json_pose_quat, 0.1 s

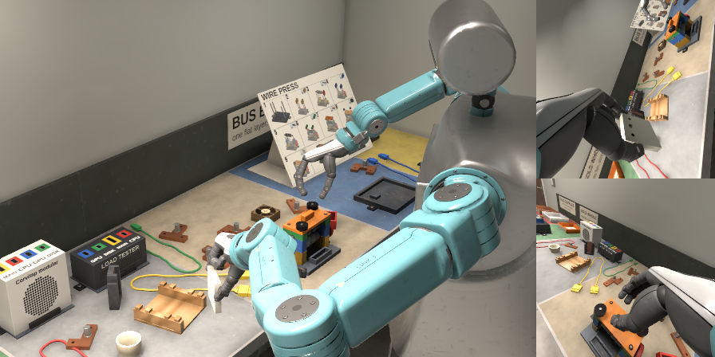R 393 -333 191, 2 41 -91, 100 -4 1, 31, tips 15 24 125, 24 70 126, 7 70 126. L 460 151 233, 44 1 -90, -55 79 -26, 37, tips 15 -11 124, 15 -82 125, 6 -45 63. Base. Camera 33 1207 1002, 26 -86 -44, -95 -30 1
{"right": {"position": [0.393, -0.333, 0.191], "rotation": [0.141, -0.705, -0.678, -0.153], "gripper": 0.031, "thumb": [0.015, 0.024, 0.125], "index": [0.024, 0.070, 0.126], "middle": [0.007, 0.070, 0.126]}, "left": {"position": [0.460, 0.151, 0.233], "rotation": [0.217, -0.314, 0.922, -0.068], "gripper": 0.037, "thumb": [0.015, -0.011, 0.124], "index": [0.015, -0.082, 0.125], "middle": [0.006, -0.045, 0.063]}, "base": [0.000, 0.000, 0.000]}

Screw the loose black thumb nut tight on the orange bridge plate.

{"right": {"position": [0.379, -0.349, 0.191], "rotation": [0.177, -0.722, -0.638, -0.203], "index": [0.024, 0.069, 0.126], "middle": [0.007, 0.070, 0.125]}, "left": {"rotation": [0.217, -0.315, 0.922, -0.067], "gripper": 0.022, "thumb": [0.015, -0.029, 0.122], "index": [0.016, -0.064, 0.123]}}
